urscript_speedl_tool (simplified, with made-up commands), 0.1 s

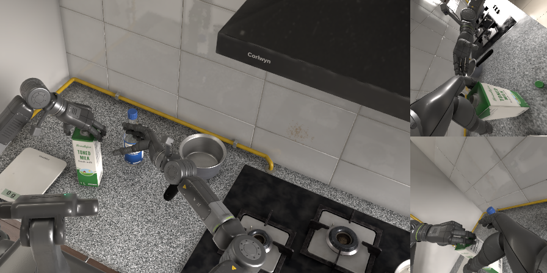R -159 1083 1038, -97 17 14, 14 0 99, 96, tips 15 -10 124, 21 103 125, 4 104 126, -13 105 122, -28 103 103. L -281 1122 1085, 3 95 31, -100 1 9, 86, tips 15 3 125, 24 -97 126, 6 -98 125, -10 -40 65, -21 -39 59. Camera 1330, 6 71 70, 100 -8 0

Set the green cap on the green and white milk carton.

right: speedl(in_tool([0.000, 0.000, 0.000, 0.00, 0.00, 0.00]), a=5)
right: rq_move(0)
right: set_thumb([0.000, 0.000, 0.000])
right: set_index([0.000, 0.000, 0.000])
right: set_middle([0.000, 0.000, 0.000])
right: set_ring([0.000, 0.000, 0.000])
right: set_little([0.000, 0.000, 0.000])
left: speedl(in_tool([0.010, 0.009, -0.155, 0.07, -0.02, -0.38]), a=5)
left: rq_move(75)
left: set_thumb([-0.001, -0.050, 0.000])
left: set_index([0.000, 0.047, -0.001])
left: set_middle([0.000, 0.062, -0.007])
left: set_ring([0.000, 0.000, 0.000])
left: set_little([0.000, 0.000, 0.000])
